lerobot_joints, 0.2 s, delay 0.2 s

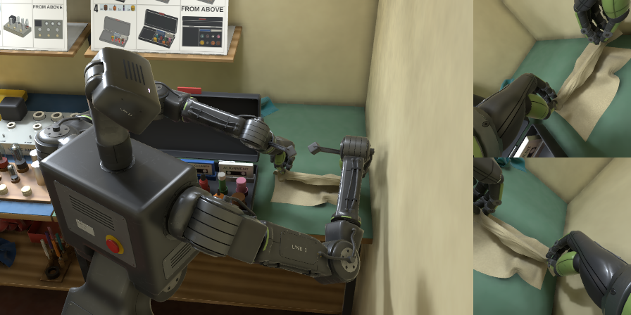R joints 42 33 -26 87 45 -74 0, 596 -248 884, 3 1 -100, 93 36 3, 0, tips 15 45 122, 22 56 125, 5 55 124, -12 52 122, -28 54 109. L joints 82 5 -98 83 44 -73 84, 542 -73 872, 3 0 -100, -100 6 -3, 0, tips 16 -46 121, 22 -58 125, 4 -55 123, -13 -53 122, -28 -55 110. Torso joints 403. Base. Camera -544 -718 1953, 62 46 -63, 57 -82 -4
{"right_j1.pos": 42.1, "right_j2.pos": 33.3, "right_j3.pos": -25.6, "right_j4.pos": 87.2, "right_j5.pos": 45.4, "right_j6.pos": -74.4, "right_j7.pos": -0.2, "right_grip.pos": 0, "right_thumb_x.pos": 15.2, "right_thumb_y.pos": 44.9, "right_thumb_z.pos": 121.9, "right_index_x.pos": 22.0, "right_index_y.pos": 55.9, "right_index_z.pos": 124.8, "right_middle_x.pos": 4.6, "right_middle_y.pos": 54.7, "right_middle_z.pos": 123.9, "right_ring_x.pos": -12.1, "right_ring_y.pos": 51.8, "right_ring_z.pos": 122.0, "right_little_x.pos": -27.7, "right_little_y.pos": 53.8, "right_little_z.pos": 108.7, "left_j1.pos": 82.2, "left_j2.pos": 5.4, "left_j3.pos": -97.7, "left_j4.pos": 82.9, "left_j5.pos": 44.2, "left_j6.pos": -73.3, "left_j7.pos": 84.2, "left_grip.pos": 0, "left_thumb_x.pos": 16.1, "left_thumb_y.pos": -45.7, "left_thumb_z.pos": 121.0, "left_index_x.pos": 21.7, "left_index_y.pos": -57.8, "left_index_z.pos": 125.0, "left_middle_x.pos": 3.6, "left_middle_y.pos": -54.8, "left_middle_z.pos": 123.5, "left_ring_x.pos": -12.5, "left_ring_y.pos": -52.5, "left_ring_z.pos": 121.5, "left_little_x.pos": -28.0, "left_little_y.pos": -54.7, "left_little_z.pos": 109.6, "t1.pos": 403.3, "forward.pos": 0.0, "left.pos": 0.0, "turn_left.pos": 0.0}

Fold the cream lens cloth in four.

{"right_j1.pos": 38.4, "right_j2.pos": 35.4, "right_j3.pos": -24.5, "right_j4.pos": 90.4, "right_j5.pos": 45.9, "right_j6.pos": -73.3, "right_j7.pos": 0.2, "right_grip.pos": 0, "right_thumb_x.pos": 17.1, "right_thumb_y.pos": 57.8, "right_thumb_z.pos": 116.2, "right_index_x.pos": 20.7, "right_index_y.pos": 46.7, "right_index_z.pos": 121.4, "right_middle_x.pos": 4.8, "right_middle_y.pos": 51.9, "right_middle_z.pos": 122.6, "right_ring_x.pos": -12.1, "right_ring_y.pos": 51.8, "right_ring_z.pos": 122.0, "right_little_x.pos": -27.6, "right_little_y.pos": 54.2, "right_little_z.pos": 108.7, "left_j1.pos": 81.7, "left_j2.pos": 5.4, "left_j3.pos": -97.9, "left_j4.pos": 84.7, "left_j5.pos": 43.1, "left_j6.pos": -73.5, "left_j7.pos": 85.1, "left_grip.pos": 0, "left_thumb_x.pos": 17.2, "left_thumb_y.pos": -56.7, "left_thumb_z.pos": 116.0, "left_index_x.pos": 20.7, "left_index_y.pos": -47.4, "left_index_z.pos": 120.9, "left_middle_x.pos": 3.8, "left_middle_y.pos": -52.9, "left_middle_z.pos": 122.7, "left_ring_x.pos": -12.5, "left_ring_y.pos": -52.5, "left_ring_z.pos": 121.5, "left_little_x.pos": -27.9, "left_little_y.pos": -54.6, "left_little_z.pos": 109.6, "t1.pos": 403.3, "forward.pos": -0.1, "left.pos": 0.1, "turn_left.pos": 0.0}
